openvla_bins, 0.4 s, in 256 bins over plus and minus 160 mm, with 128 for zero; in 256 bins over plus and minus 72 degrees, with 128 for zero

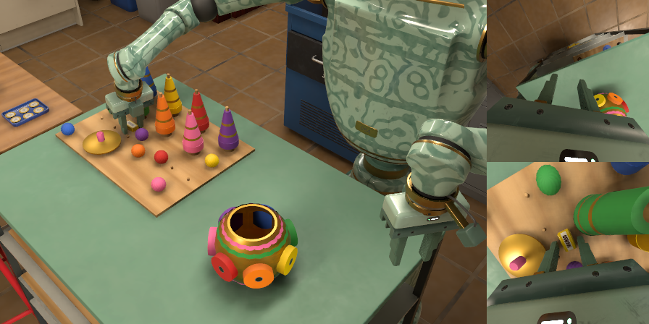R -295 -97 1368, -10 62 77, 81 -40 43, 36. L 263 145 809, 1 76 65, -98 12 -13, 40. Base. Camera 1700, -2 -76 -65

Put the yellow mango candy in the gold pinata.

128 128 128 128 128 128 0 128 128 128 128 128 128 92 128 128 128
